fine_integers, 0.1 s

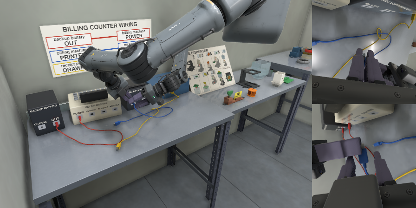R 457 129 114, 79 37 -48, -23 -54 -81, 40. L 487 116 128, -24 -54 -81, -59 -58 56, 9. Base. Camera 43 886 560, 32 -82 -46, -93 -36 -1
45709,12901,11426,-20605,7926,-9078,3960,48688,11589,12841,23489,-8886,-413,896,0,0,0

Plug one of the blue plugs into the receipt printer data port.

45721,12903,11420,-20619,7920,-9079,0,48691,11599,12849,23490,-8886,-416,29,0,-3,1
